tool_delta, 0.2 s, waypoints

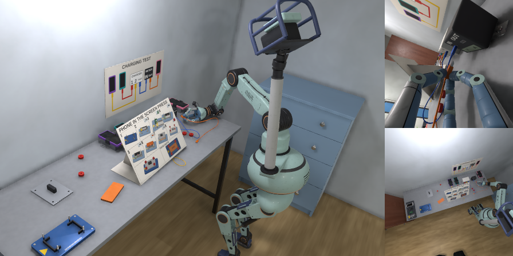R 68 1025 1833, -86 7 -50, 11 99 -6, 4, tips 0 -12 147, 5 6 144, -7 7 145. Base. Camera 1072, 6 51 86, 99 -11 0

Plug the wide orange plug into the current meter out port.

R520500509500500501501t500519490i485488488m518487486 B500500500
